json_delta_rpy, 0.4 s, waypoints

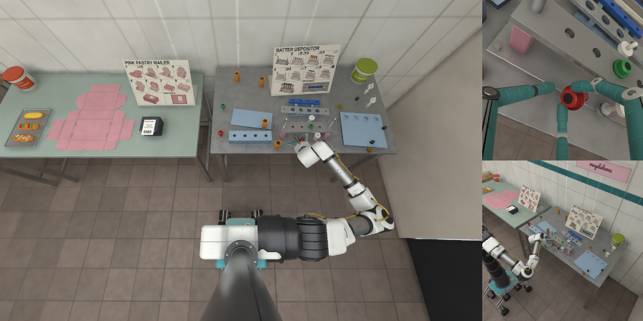R 559 -352 77, 67 -13 -73, -4 -99 14, 25, tips 0 -18 200, 16 10 199, -17 9 200. Base. Head 0 69. Camera 34 -10 1096, 36 0 -93, 0 -100 -1

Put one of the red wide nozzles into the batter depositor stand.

{"arm": {"position": {"x": -0.7, "y": -10.6, "z": 25.4}, "rotation": {"roll": 14.9, "pitch": 1.5, "yaw": -14.8}, "grip": 0.06, "thumb": {"thumb_x": 0.0, "thumb_y": -0.6, "thumb_z": -0.5}, "index": {"index_x": -6.2, "index_y": -0.6, "index_z": -1.4}, "middle": {"middle_x": 8.1, "middle_y": -1.0, "middle_z": -2.1}}, "base": {"forward": -0.2, "left": 0.0, "turn_left": 0.0}}
